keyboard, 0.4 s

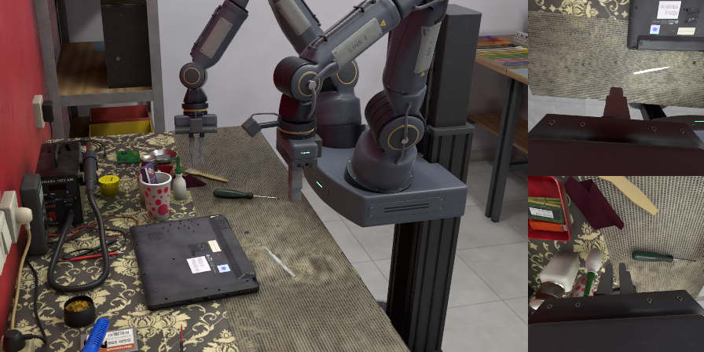R -173 650 1557, 3 97 -26, 99 0 13, 10. L 62 514 1066, 0 100 -1, -24 1 97, 0. Base. Camera 747, 0 41 91, 100 -1 0

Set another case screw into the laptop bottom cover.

R> a34 f15 w79 e31
